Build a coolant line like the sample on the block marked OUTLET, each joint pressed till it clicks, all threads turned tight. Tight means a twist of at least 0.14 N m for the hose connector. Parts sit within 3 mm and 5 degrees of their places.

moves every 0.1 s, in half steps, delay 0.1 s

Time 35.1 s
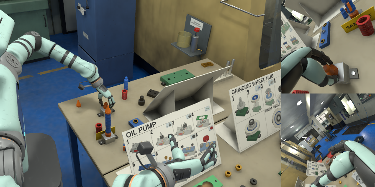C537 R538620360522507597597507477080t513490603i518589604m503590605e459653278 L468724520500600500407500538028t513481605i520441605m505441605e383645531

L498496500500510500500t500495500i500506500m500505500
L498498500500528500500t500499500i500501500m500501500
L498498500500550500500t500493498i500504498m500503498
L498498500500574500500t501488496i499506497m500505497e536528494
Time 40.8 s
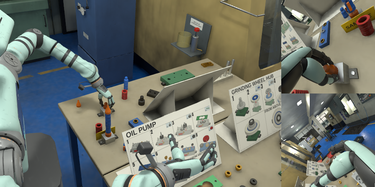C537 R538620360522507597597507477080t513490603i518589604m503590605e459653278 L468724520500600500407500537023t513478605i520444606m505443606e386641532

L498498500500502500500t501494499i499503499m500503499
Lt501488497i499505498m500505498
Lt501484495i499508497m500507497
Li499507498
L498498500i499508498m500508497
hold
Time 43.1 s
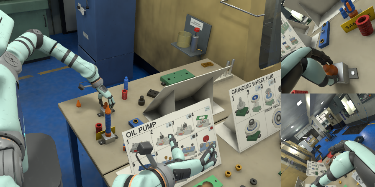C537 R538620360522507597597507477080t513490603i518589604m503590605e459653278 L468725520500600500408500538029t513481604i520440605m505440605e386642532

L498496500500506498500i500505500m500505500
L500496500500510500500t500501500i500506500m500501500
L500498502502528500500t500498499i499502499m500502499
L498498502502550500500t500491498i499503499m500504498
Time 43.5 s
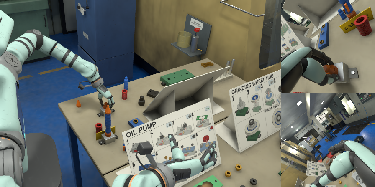C537 R538620360522507597597507477080t513490603i518589604m503590605e459653278 L468724520500600500409500542023t513479605i521444606m505443606e385643532

L498498500500574500500t500485496i498506498m500507497
L498498500498596500500t500484496i499507498
L498496500500604500500i499508498m500507498e578530485
L500496498500606500500t500486496
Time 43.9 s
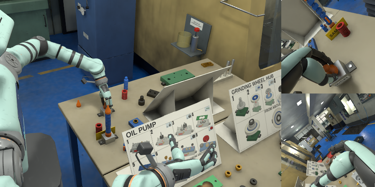C537 R538620360522507597597507477080t513490603i518589604m503590605e459653278 L468724520501600500453501588020t513477604i520445605m506444605e396652529

L500496498502606502500m499508497
L498496498502606500500
L498496498502606500500
L500496498502606502500
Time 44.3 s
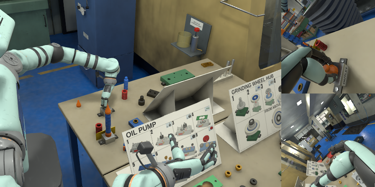C537 R538620360522507597597507477080t513490603i518589604m503590605e459653278 L468724520501600499521501598020t513477604i520445605m505444605e410655525

L498496498504608503500e565496467
L498496498504608501500
L498496498502606500500
L498496498502606500500
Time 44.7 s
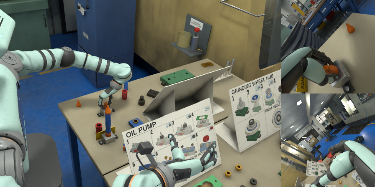C537 R538620360522507597597507477080t513490603i518589604m503590605e459653278 L468725520500600499586500551020t513478604i520446605m505445605e423656518

L498496498502606500500t499485496i499506498m500506498
L498496498502606500500
L498496498502606498500
L496496497502602498500
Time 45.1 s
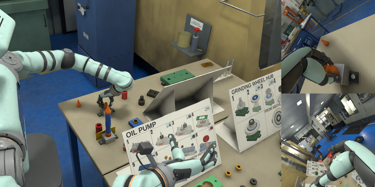C537 R538620360522507597597507477080t513490603i518589604m503590605e459653278 L468725520499600499593500464020t514477604i520445605m505445605e420659519

L496496499502584498500
L496496499502562498500
L496494499502534498500t497486496
hold
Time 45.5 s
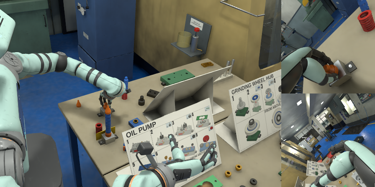C537 R538620359522507597597507477080t513490603i518589604m503590605e459653278 L468725520499600500559500419020t514477604i520445605m505445605e413664520

hold
hold
L496496499500500500500
hold
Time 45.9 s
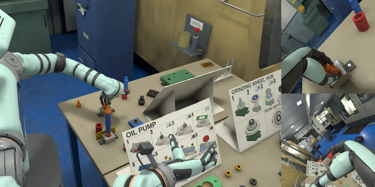C537 R538620360522507597597507477080t513490603i518589604m503590605e459653278 L468725520499600500557501418020t513477604i520445605m505445605e413664520

hold
hold
L496496499500496498500t497488496i499506498m500505498
L496496499500490498500t499495499i500502500m500502500
L496496499502478498500t500501500i500499500m500499500
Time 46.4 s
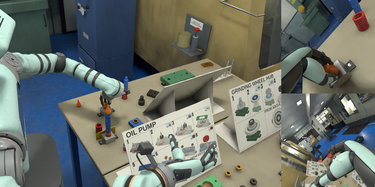C537 R538620360522507597597507477080t513490603i518589604m503590605e459653278 L468725520499600499559500419020t513477604i520445605m505444605e413664520

L496496499502462498500m500499500
L496496499500434498500t500502500i500498500m500498500
L498498500500410500500t500502500i500498500m500498500
L500496502500400500500t501503500i500497500m500497500
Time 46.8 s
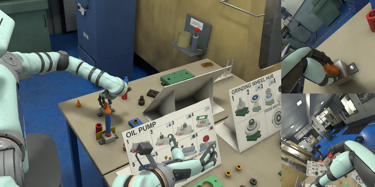C537 R538620359522507597597507477080t513490603i518589604m503590605e459653278 L468725520500600500580500440024t513480605i520443605m505443606e418660519

L500496502500398500500
L498496502500398500500
L496496501500398500500m500499500
L496496499500398498500t499500500
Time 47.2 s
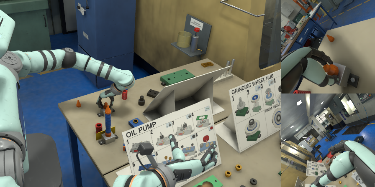C537 R538620359522507597597507477080t513490603i518589604m503590605e459653278 L468725520499600500599501514029t513482605i520440605m505440606e425656517

L496498499500398498500
L498498502500400500500i500499500
L498498502498400500500
L496498501498398498500
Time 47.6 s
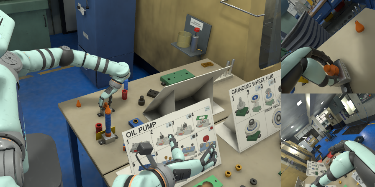C537 R538620359522507597597507477080t513490603i518589604m503590605e459653278 L468724520499600500560500580030t513482605i520440605m505440606e420655520

L496498501500398498500
L496496501500398498500
L496496499500400498500e414480527
L496498499500400498500
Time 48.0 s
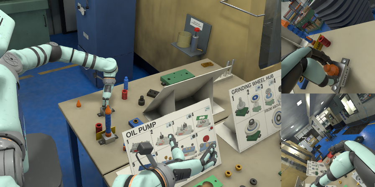C537 R538620360522507597597507477080t513490603i518589604m503590605e459653278 L468724520499600500476499597030t513482605i520439605m505440606e399653529

L496498499500398498500
L496498499501398496500
L496498497501406496500e462444509
L497496495501442496500
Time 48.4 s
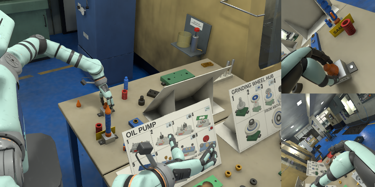C537 R538620360522507597597507477080t513490603i518589604m503590605e459653278 L468725521499600501415499552030t513482605i520439605m505440606e386643532

hold
hold
hold
hold
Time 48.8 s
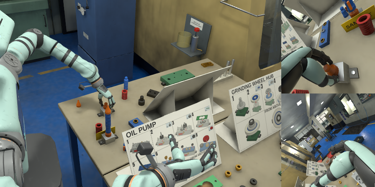C537 R538620359522507597597507477080t513490603i518589604m503590605e459653278 L468725520500600500407500537030t513482605i520439605m505440606e386641532

hold
L498496498
L499496496
hold
hold
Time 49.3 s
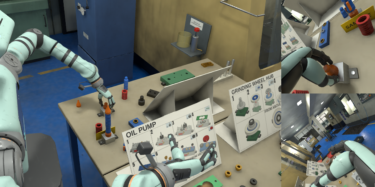C537 R538620360522507597597507477080t513490603i518589604m503590605e459653278 L468724520500600501407500538030t513482605i520439605m505440606e386641532

hold
L498498502498500500500t500494500i500505500m500506500
hold
L498498500500504500500i499506500m500506500
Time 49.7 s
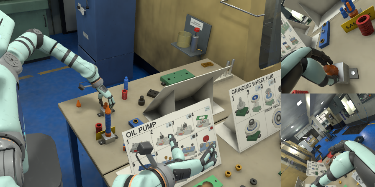C537 R538620360522507597597507477080t513490603i518589604m503590605e459653278 L468724520500600500407500538026t513480605i521441605m505442606e386642532

L498498500500512500500t500500499i499506500
L498498502500528500500t500498499i499501499m500502499
L498498502500550500500t501492498i500503499m500504498
L498498500500576500500t501486497i499506498m500506497
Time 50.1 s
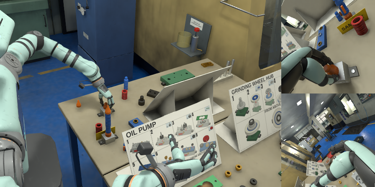C537 R538620359522507597597507477080t513490603i518589604m503590605e459653278 L468724520500600500415500552023t513479604i520443606m505445606e386644532

L498498500500596500500t501484496i499508498m500508497
L498498500500604500500e576532483
L498496498500606500500t501486496
L498496498502606500500i499509498
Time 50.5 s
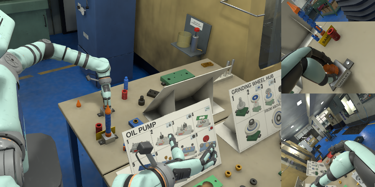C537 R538620360522507597597507477080t513490603i518589604m503590605e459653278 L468725520500600499471501596020t512477604i520444605m505445605e397653529

L496496499502606500500
L496496499502606502500
L498496500504606503500
L498496500504606501500e563496467
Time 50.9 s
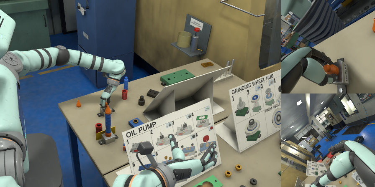C537 R538620360522507597597507477080t513490603i518589604m503590605e459653278 L468725520500600498549501587020t512477604i520445606m505446605e415656523

L496496501504606501500
L496496501504606501500
L498496502502608500500
L498496502502606500500
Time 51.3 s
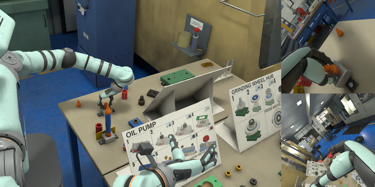C537 R538620359522507597597507477080t513490603i518589604m503590605e459653278 L468725520500600499599501513020t512477604i520445606m505446605e424657517

L498496502502606500500
L498496502502604500500
L498496502500600500500
L498496502500582500500
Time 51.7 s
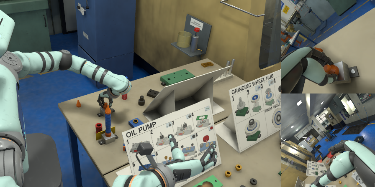C537 R538620359522507597597507477080t513490603i518589604m503590605e459653278 L468725520499600500579501438020t512478604i520445606m505446605e418661519

L498496500500560498500
L498496500500532498500
hold
hold
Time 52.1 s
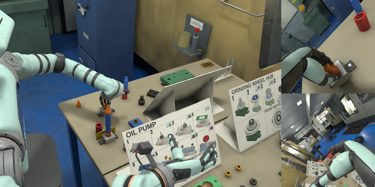C537 R538620360522507597597507477080t513490603i518589604m503590605e459653278 L468725520500600501558501418020t512478604i520445606m505446605e413665520

L500496500500496500500t501489497i499506498m500505498
L500496502500490500500t500496499i500502499m500502499
L500496502500480500500t500501500i500499500m500499500
L498496500500464500500t501501500i500498500m500499500
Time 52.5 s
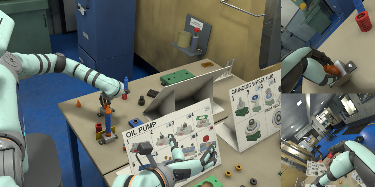C537 R538620359522507597597507477080t513490603i518589604m503590605e459653278 L468725520500600501562501422021t512478604i520444605m505445606e413664520

L498498500500436500500t501502500i500498500m500498500
L498498500500410500500t501502500i500497500m500498500
L498496502500398500500t501504500i500496500m500496500
L498496502500396500500t501503500
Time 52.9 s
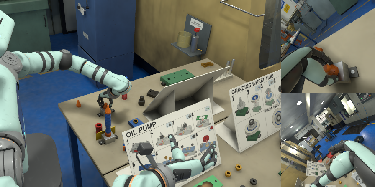C537 R538620359522507597597507477080t513490603i518589604m503590605e459653278 L468725520499600501597501474027t512481604i520441605m505442606e423657518

L498496500500396500500t501501500
L498496500498398500500m500498500
L498496502498400498500t500499500
L496498501500400498500
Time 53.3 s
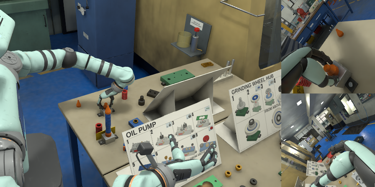C537 R538620359522507597597507477080t513490603i518589604m503590605e459653278 L468725520499600500586501551031t513482604i520439605m505439606e424655518

L496498501500398500500
L496498501498398500500
L498498502498398498500
L496498499500398498500
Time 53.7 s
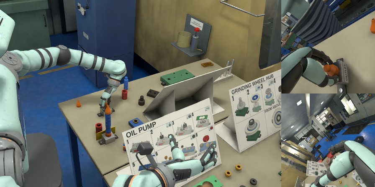C537 R538620359522507597597507477080t513490603i518589604m503590605e459653278 L468725520499600500534501594031t513482604i520439605m505439606e417655522

L496498501500398498500
L496496501498398498500e412484527
L496496499498398498500
L496498499500398498500
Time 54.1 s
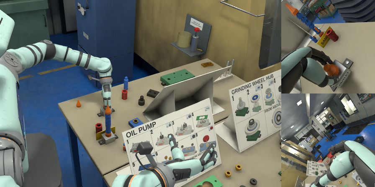C537 R538620360522507597597507477080t513490603i518589604m503590605e459653278 L468725520499600499449500586031t513482604i520439605m505439606e394652530

L496498499502398498500e441454514
L496498497502406498500
L497496495499444496500
L499494494499482496500
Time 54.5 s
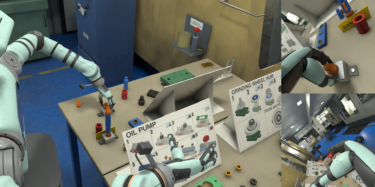C537 R538620359522507597597507477080t513490603i518589604m503590605e459653278 L468725520500600499408500538031t513482604i520439605m505439606e386643532

L496498497
hold
hold
hold
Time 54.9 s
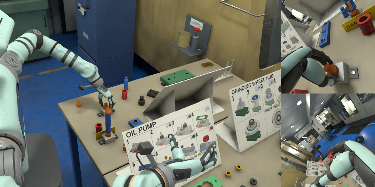C537 R538620360522507597597507477080t513490603i518589604m503590605e459653278 L468725520500600500407500537031t513482604i520439605m505439606e385642532

Lt500495500i500506500m500506499
L498496498500502500500
L499498496500506498500i500506500m500506500
L498498498502510498500t500496500i500501500m501500500
L498498500502528500500t501493498i499504499m500503499
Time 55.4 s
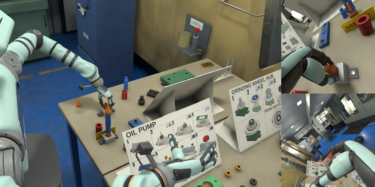C537 R538620360522507597597507477080t513490603i518589604m503590605e459653278 L468725520501600500408501539023t513479605i520444606m505443605e385643532

L498498500500548502500t502485496i499507498m500507497
L498498500500572500500t501479493i498511497m499510496
L500498500500590500500e550534491
L500496498498596500500t500480493i499511496m500511496
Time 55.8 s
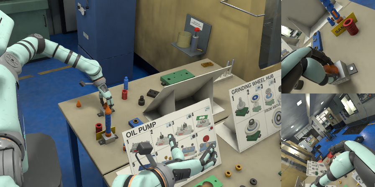C537 R538620360522507597597507477080t513490603i518589604m503590605e459653278 L468725520500600501428500569020t514477604i520445605m505444605e388649531

L500496498500598500500
L500496498502598500500i499511497
L498496498502596500500i498510497
L498496498502598502500
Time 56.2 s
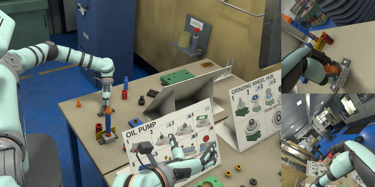C537 R538620360522507597597507477080t513490603i518589604m503590605e459653278 L468725520501600499502501600019t514477604i521446605m506445605e408656526

L498496498502598502500e582500464
L500496498502598500500
L498496498502598500500
L498496498504598501500
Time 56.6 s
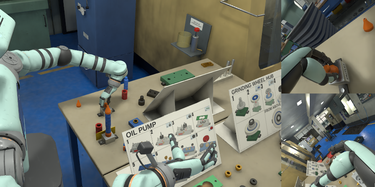C537 R538620360522507597597507477080t513490603i518589604m503590605e459653278 L468725520501600498569501572019t517477604i520446605m505446605e421656519

L498496500504598501500t493479493m500507497
L498496502502598500500
L498496502502600500500t488480493
L497496504502600500500t484480492i500513496
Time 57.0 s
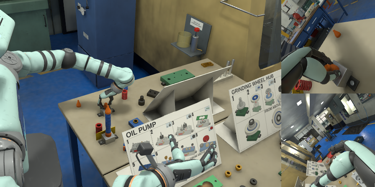C537 R538620359522507597597507477080t513490603i518589604m503590605e459653278 L468725519500600499599500516017t524476604i519444605m504447604e424657517

L497496506502596500500
L497496508502584498500t484481493m501504498
L498496512502570498500
L501496514502556498500t491483493i498516495m501501499
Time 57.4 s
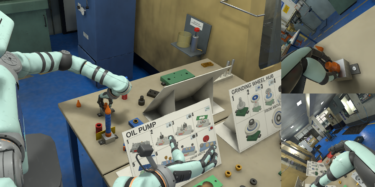C537 R538620359522506597597507477080t513490603i518589604m503590605e459653278 L467725518499600499582500443012t510472603i520442606m504452603e418661519

R501498506 L504496511500546498500t509486495i498513496m500502498
L507496507500536498500t510489497m500502499
L509496506502526498500t510489497i499513496m500504499
hold
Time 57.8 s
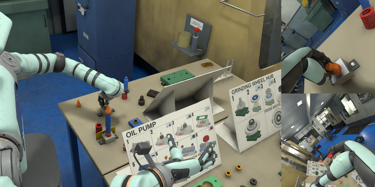C537 R537620359522506597597507477080t513490603i518589604m503590605e459653278 L466725519499600499562500422005t505466601i519445605m505453602e413664520

L511496508500504498500t509488496
hold
hold
L515498509500496498500t509489496m500501499
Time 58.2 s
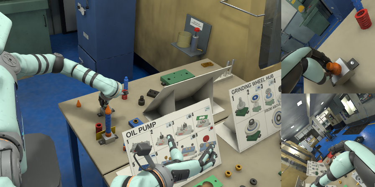C537 R537620359522506597597507477080t513490603i518589604m503590605e459653278 L466725519499600500557500418004t505466601i519445605m505455602e412665520

L518498511503490496500t508495499i500509498m500497501
L522498514503478496500t508506502i501501499m500490502
L524498514503464496500t507514503i501496500m501486503
L522500514503436496500t508516503i501495499m501486503
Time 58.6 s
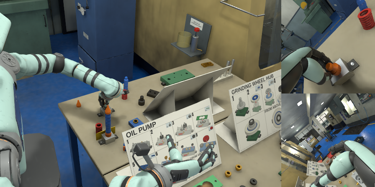C537 R536619358522506597597507477080t513490603i518589604m503590605e459653278 L467724519499600500567500426009t503468601i519443606m505450603e416663519

L518500511500408498500t510516504i501496500m501489502
L509500508500394500500t512511502m501494501
L500496502500392498500t504503500i500499500
L494494497502392498500t501499500m500501500
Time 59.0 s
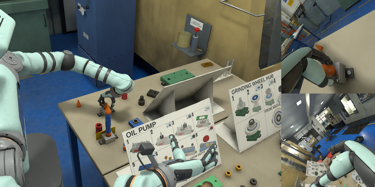C537 R539620360522507597597507477080t513490603i518589604m503590605e459653278 L471725521499600500599501484036t514485605i520439605m506434606e425657516

L495494495500392498500t498497500i500501500m499504499
L498494498500392498500m499504499
L500496500500394500500m499504499
L500498502500396500500i499503500m500503500
